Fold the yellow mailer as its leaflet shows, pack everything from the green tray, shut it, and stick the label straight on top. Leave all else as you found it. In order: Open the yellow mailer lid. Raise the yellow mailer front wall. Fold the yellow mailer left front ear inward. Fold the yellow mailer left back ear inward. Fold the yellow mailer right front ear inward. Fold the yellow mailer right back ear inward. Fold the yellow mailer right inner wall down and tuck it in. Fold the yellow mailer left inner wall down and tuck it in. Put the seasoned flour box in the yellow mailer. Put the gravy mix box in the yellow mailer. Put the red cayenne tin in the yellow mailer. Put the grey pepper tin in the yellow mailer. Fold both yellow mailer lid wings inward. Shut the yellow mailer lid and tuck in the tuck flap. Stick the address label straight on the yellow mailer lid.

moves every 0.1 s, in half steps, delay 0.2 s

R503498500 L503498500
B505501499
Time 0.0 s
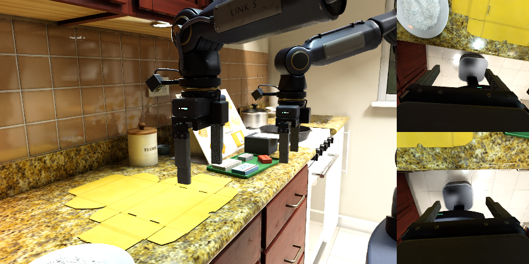C511 R559555437500600500547500588110e633474450 L504545379500600500547500588110e560477324

B516504495
B532507490
B545510487
B555511484
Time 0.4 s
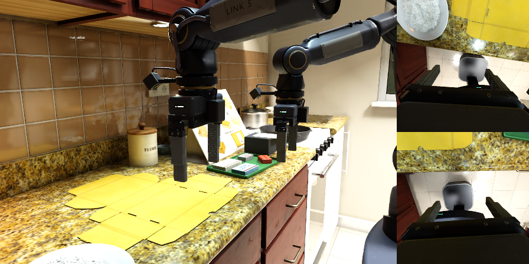C511 R557555439500600500548500588110e631474450 L501545381500600500548500588110e557477326

B557512483
R500500500 B554511484
L504498498 B545510486
B534507490
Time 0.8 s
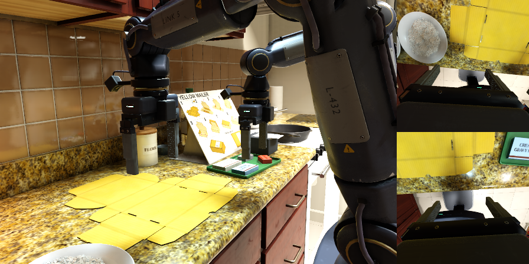C511 R537556449500600500552500586110e614474456 L479546394500600500552500585110e534477335

B518504495
hold
hold
hold
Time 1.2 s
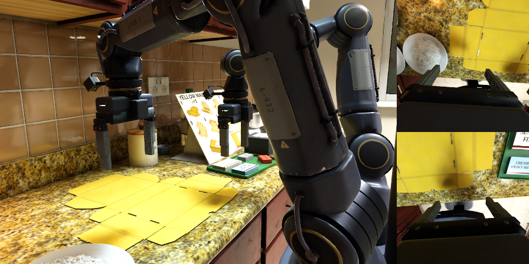C511 R527556454500600500554500584110e603474460 L468546400500600500554500584110e520476341

hold
hold
hold
hold
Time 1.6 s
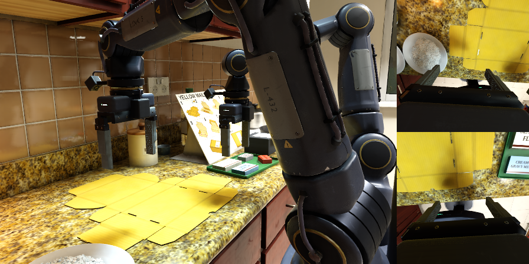C511 R528555454500600500554500584110e603474460 L468545400500600500554500584110e519477341

R471512494510500513495 L474510538508500509500
R438526490517500527489 L443520578514500517500
R421534489522500534500 L428526599516500521500
R422532490523500535487 L428526599518500523500
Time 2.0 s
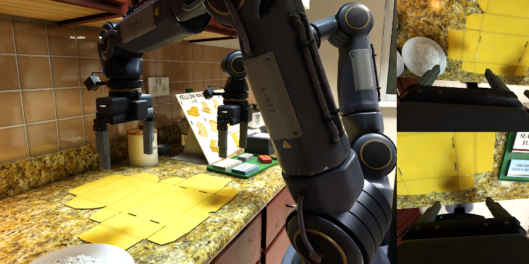C511 R524557453494600504554500584110e602474460 L465547405496600503554499584110e518477343

R422530487522500536500 L428524599519500524500
R421530486522500536496 L427524598519500524500
R425532487522500536500 L428524596519498524500
R425536487523500535500 L428526599518498525500
